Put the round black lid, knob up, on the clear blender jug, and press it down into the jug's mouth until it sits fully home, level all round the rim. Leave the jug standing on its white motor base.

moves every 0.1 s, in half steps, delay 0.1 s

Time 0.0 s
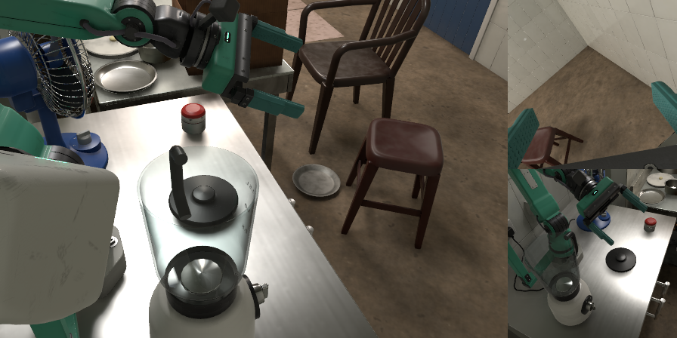C541 R522577393593535508497531405110

hold
R497510505500498502500
R490526512499496506500
R479550527497490513500
R467576539494484520500
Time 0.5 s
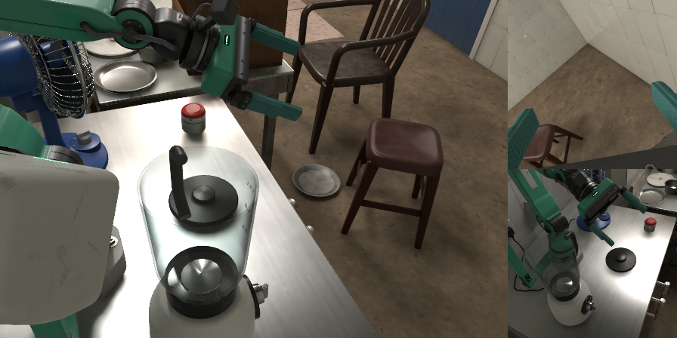C541 R521580394592537510498530405110

R461592549492480528500
R456600554488478533500
R456600554487476537500
R456596552487476537500
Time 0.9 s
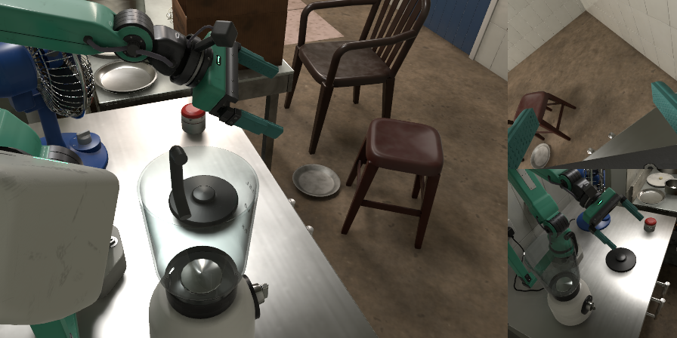C541 R515595402584552517504525403110

R457592548485476538500
R456586546485476536492
R458584545483476536500
R458582543483476536484
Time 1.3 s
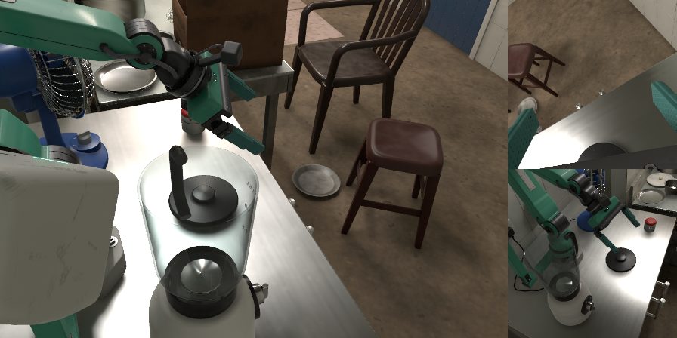C541 R508610410568570522512519403102

R458580543483476536500
R458578543483476536490
R457580541483476534500
R457580541480474533492
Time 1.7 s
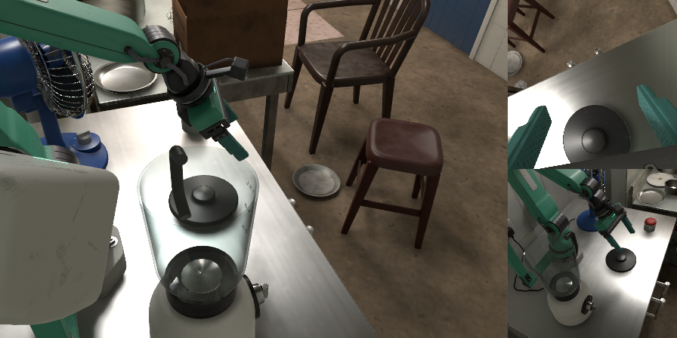C541 R501623416549584522523512403084

R457584541480474533500
R457586541480474533494
R459592539480476531500
R461596537479476529500
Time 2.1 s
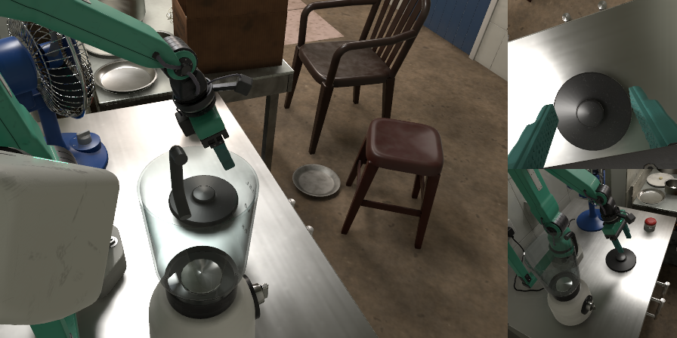C541 R494638423529594517535506407070

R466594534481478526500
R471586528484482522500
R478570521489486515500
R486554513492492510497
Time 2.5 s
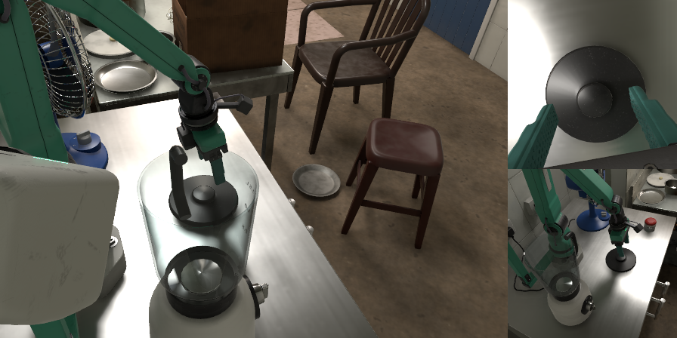C541 R489654428512599509546502411070

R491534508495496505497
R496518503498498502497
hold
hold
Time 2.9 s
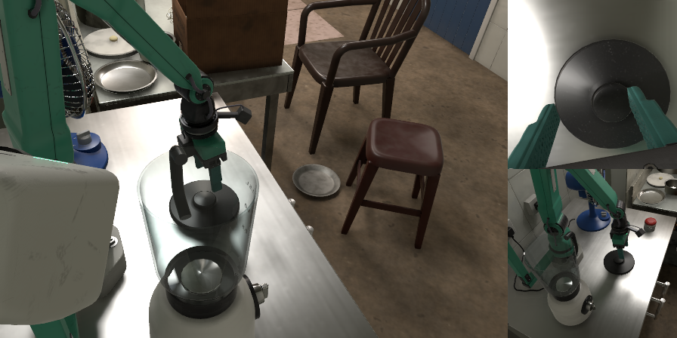C541 R488659429510599508548502412067

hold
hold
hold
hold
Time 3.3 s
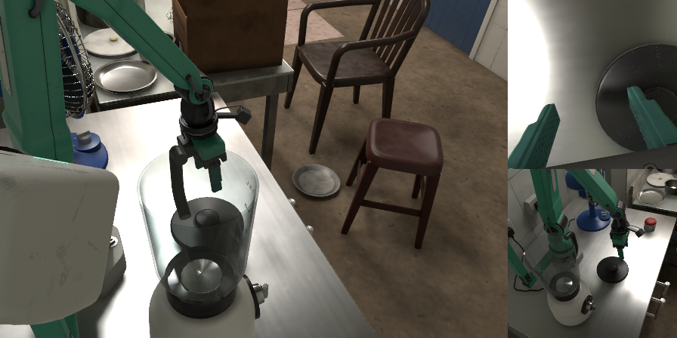C541 R488659429510599508548502412067

hold
R505502476497510505500
R510504449495520507500
R513506422494530509500
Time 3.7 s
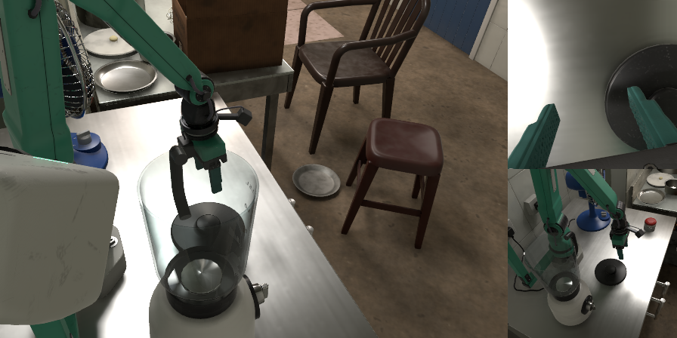C541 R488659427509599507546502411067

R514508407492536512500
R516508407493536514500
R513508416495534513500
R506512440496524509500
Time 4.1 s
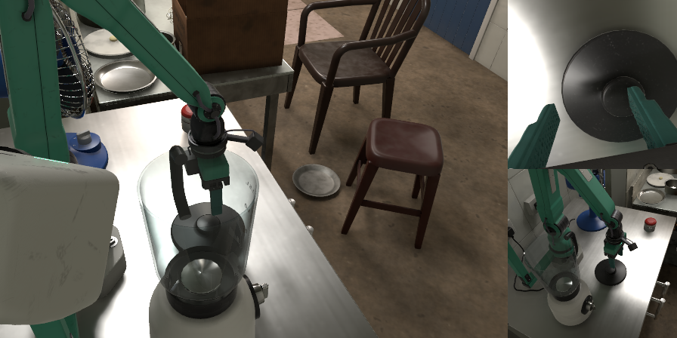C541 R490660413503600501527501404067

R498520462499516504500
R492532481
R490540490
R489540494
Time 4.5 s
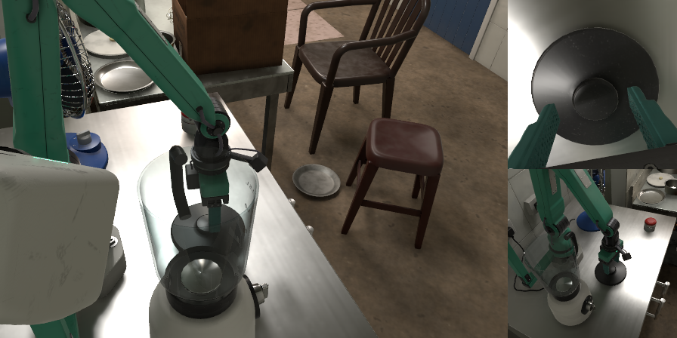C541 R490664406500600500518500402067

R491534496
R496524499
R498516498
hold
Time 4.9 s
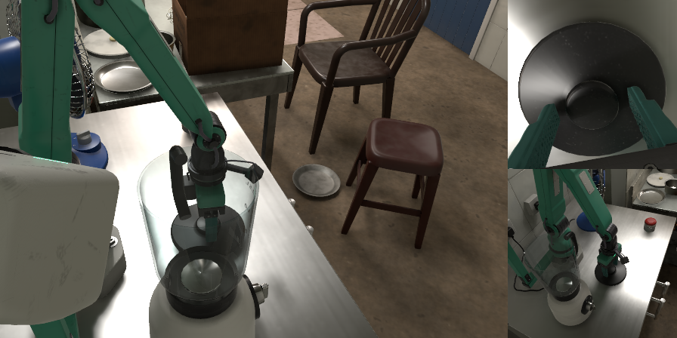C541 R489669406500600500518500402067

hold
hold
R500500500500500500460
R500500500500500500460
R500500500500500500460
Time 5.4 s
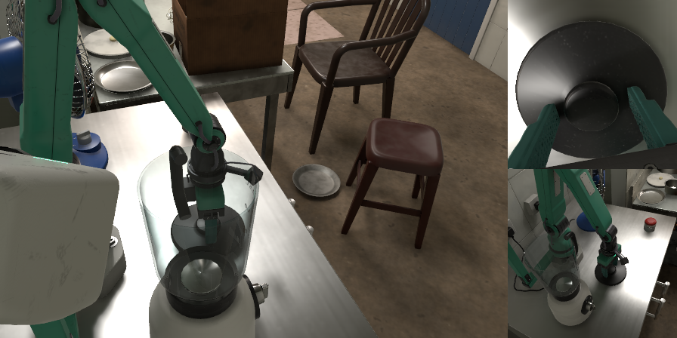C541 R489670406500600500518500402066

R500500500500500500490
R500500502500500500490
R500500502500500500490
hold
R500500500
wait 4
R500480500
R502456500
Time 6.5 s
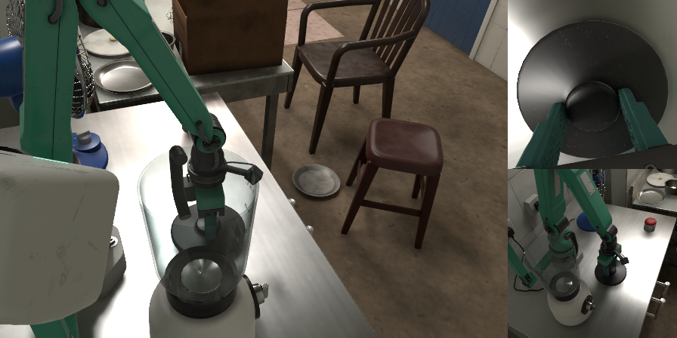C541 R489670406500600500518500402051

R506422499
R508396498
R510374498500502500500
R512364498500504502500
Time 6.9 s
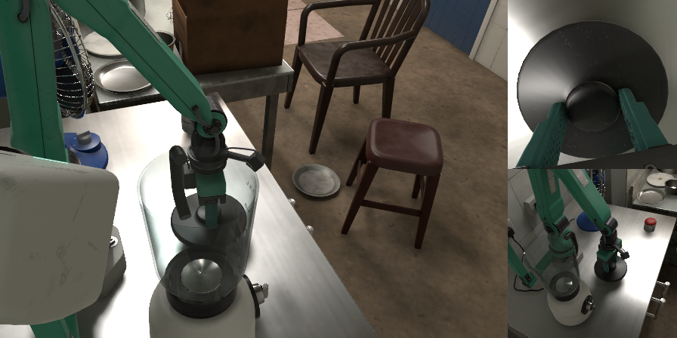C541 R490659406501600500518500402051

R513358495
R513358493500504502500
R511358492500506500500
R510358490500506500500
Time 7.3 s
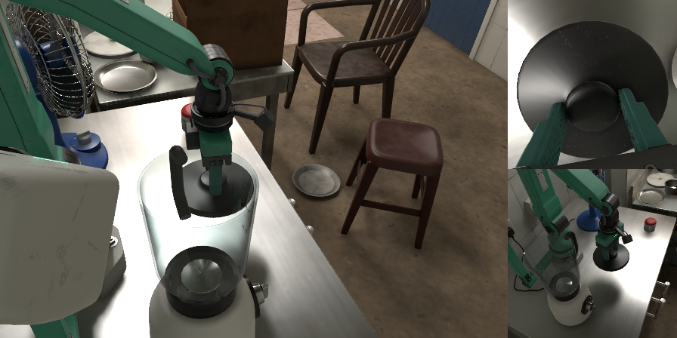C541 R492636405500600500517500401051

R509358486500508500500
R509358482500508502500
R505358476500512502500
R504362469500514502500
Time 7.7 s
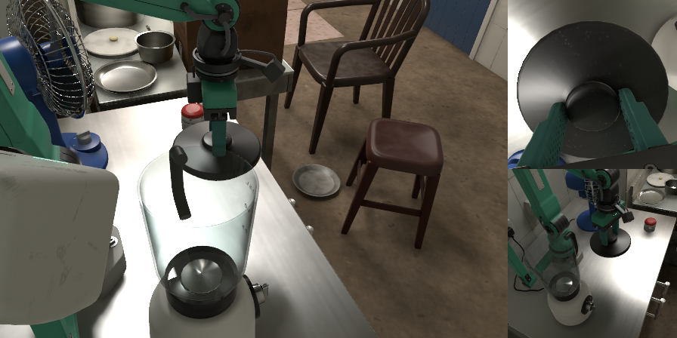C541 R493609402500600500512500401051

R501364457500518500500
R499370445500524500500
R496384429500532500500
R493400414500538500500
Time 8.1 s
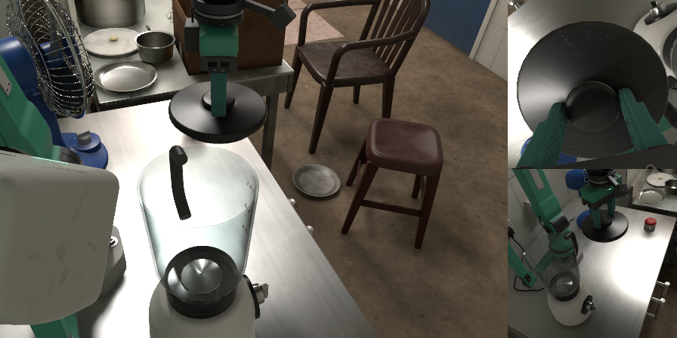C541 R494587395500600500500500400051

R490424404500544500500
R489446398500546500500
R490470394500548502500
R490486394500548502500
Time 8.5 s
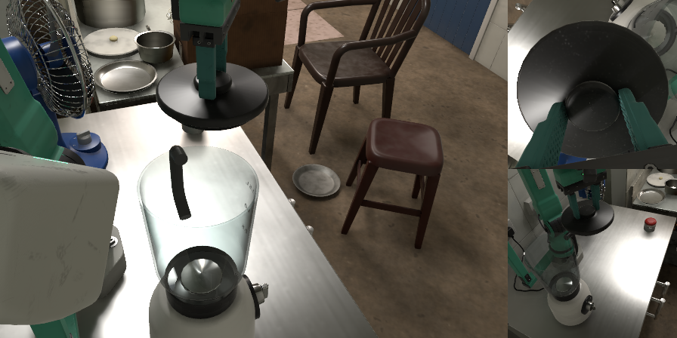C541 R492575381501600500479500402051

R492500393500548500500
R493508395500548500500
R496514401500542500500
R496516413500536500500
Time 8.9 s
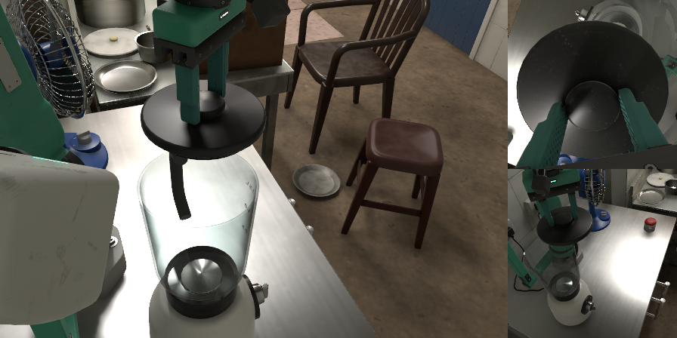C541 R491573364500600500453500412051

R498516431500526500500
R500514451500520500500
R502510469
hold
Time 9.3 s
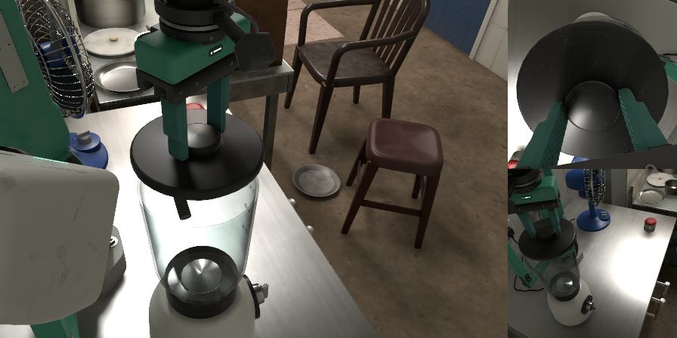C541 R490576351500600500438500421051

hold
hold
hold
R500506502
R500512502
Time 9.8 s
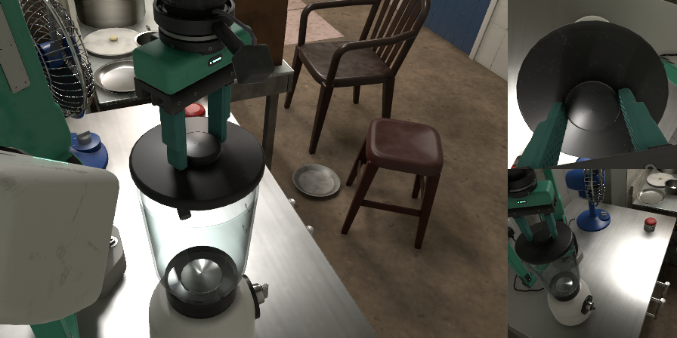C541 R490576349500600500437500423051

R500520502
R500526502
R500528502
R498528502
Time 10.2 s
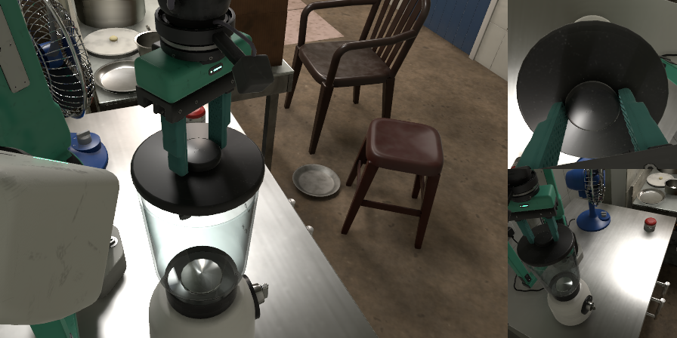C541 R490579350500600500437500423051

R500524500
R500524500
R500520500
R500518500
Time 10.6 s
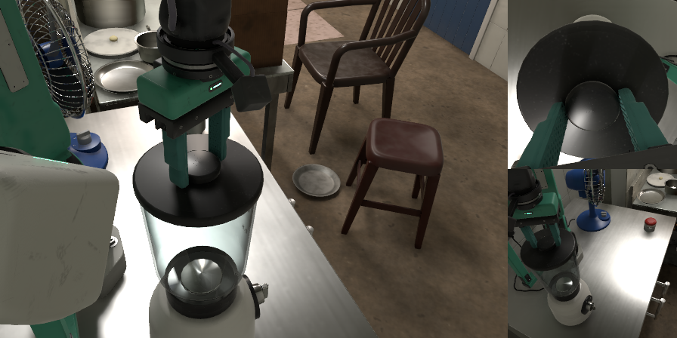C541 R490584350500600500437500423051

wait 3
R500506500
R500500500500500500511
hold
hold
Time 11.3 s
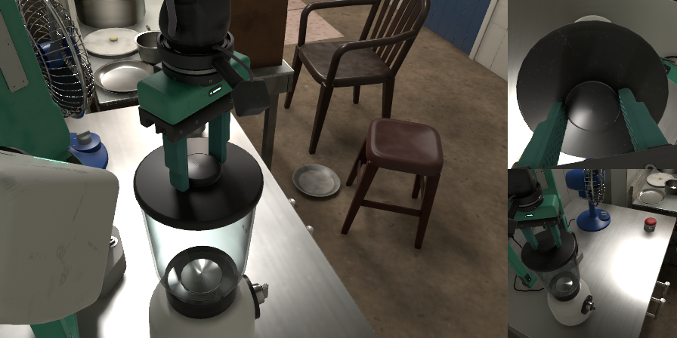C541 R490584350500600500437500423057

hold
R500496500
R500482500
R500464500500500500515
R500436500
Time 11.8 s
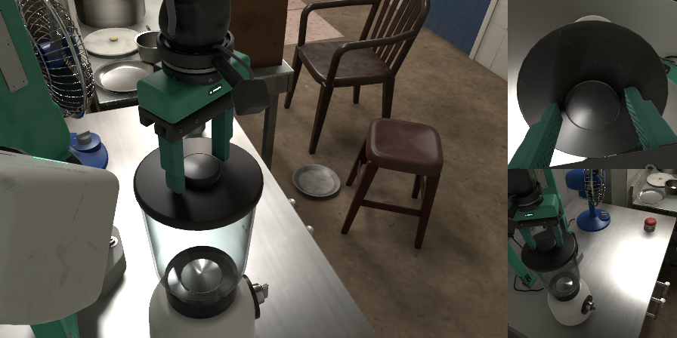C541 R490584350500600500437500423062

R500412500500500500532
R500398500
R500398500
R500414500
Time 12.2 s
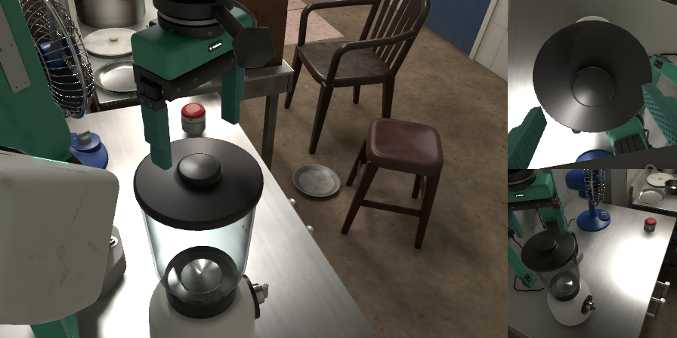C541 R490571350500600500437500423094

R500436500
R500462500
hold
hold
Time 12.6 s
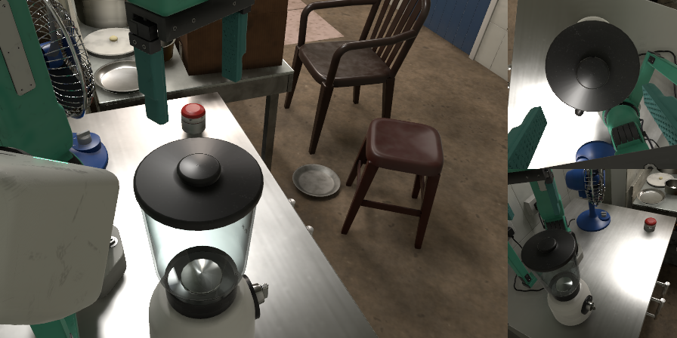C541 R490559350500600500437500423094

hold
hold
hold
hold
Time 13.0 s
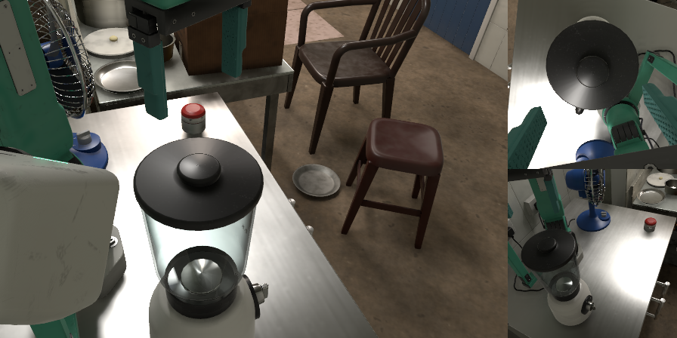C541 R490558350500600500437500423094

hold
hold
hold
hold
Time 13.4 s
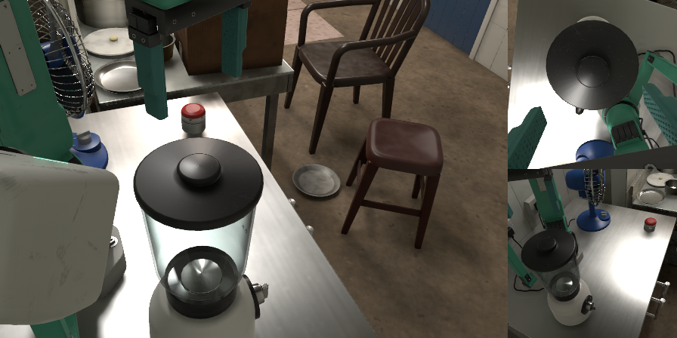C541 R490558350500600500437500423094

done
